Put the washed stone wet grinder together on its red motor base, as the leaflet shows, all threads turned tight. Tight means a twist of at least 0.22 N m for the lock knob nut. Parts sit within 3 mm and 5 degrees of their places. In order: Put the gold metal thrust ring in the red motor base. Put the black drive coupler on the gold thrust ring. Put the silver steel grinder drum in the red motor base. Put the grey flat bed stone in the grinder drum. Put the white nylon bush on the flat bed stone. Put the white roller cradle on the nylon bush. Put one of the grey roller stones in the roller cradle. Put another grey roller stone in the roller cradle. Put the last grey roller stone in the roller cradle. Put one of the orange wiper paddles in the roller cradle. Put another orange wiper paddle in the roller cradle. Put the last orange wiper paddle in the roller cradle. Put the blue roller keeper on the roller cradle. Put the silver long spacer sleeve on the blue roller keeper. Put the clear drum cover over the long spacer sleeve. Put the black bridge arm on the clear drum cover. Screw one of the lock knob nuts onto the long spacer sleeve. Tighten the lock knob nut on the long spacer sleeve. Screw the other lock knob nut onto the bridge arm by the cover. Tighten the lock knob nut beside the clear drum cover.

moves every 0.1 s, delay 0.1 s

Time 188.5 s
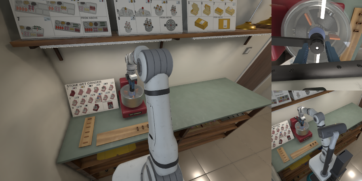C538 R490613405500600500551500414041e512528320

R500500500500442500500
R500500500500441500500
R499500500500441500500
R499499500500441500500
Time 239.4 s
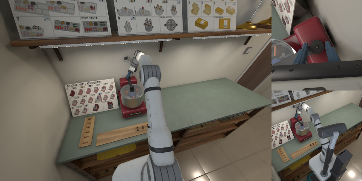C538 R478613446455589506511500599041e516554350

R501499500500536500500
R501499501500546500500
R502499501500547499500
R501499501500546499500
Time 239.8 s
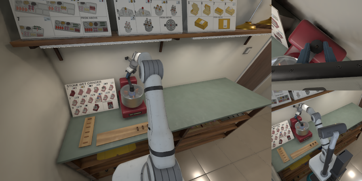C538 R478613447464589527560500580030e514545342

R502499501500545500500
R502499501501543500500
R502499500500543500500
R503499500500543500500
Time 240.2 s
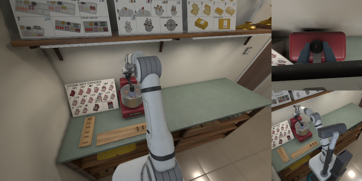C538 R479613447489589544597500525030e510539334

R503499500500544500500
R504499499500546500500
R504499499500547500500
R504499499500544500500
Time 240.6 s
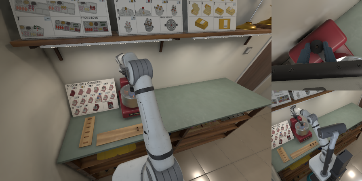C538 R480613447519589541591500459030e502542336

R504499498501536500500
R504499498501527500500
R504499498501517500500
R504499498501510500500
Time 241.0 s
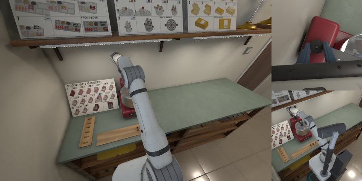C538 R480613446536589528561500421030e495553343

hold
R501499499500500500500
hold
hold
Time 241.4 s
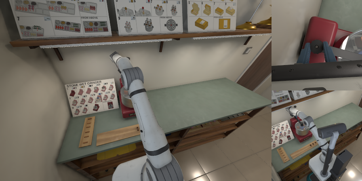C538 R480613447537589526557500418030e494556346

hold
hold
R502499499500497500510
R503499500500493500500
R503499501500477500500
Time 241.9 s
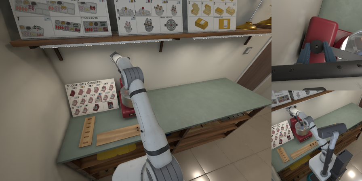C538 R480613447537589527560500420035e494555345

R499500501500459500500
R498498500500452500500
R498498500500451501500
R497500501500453501500
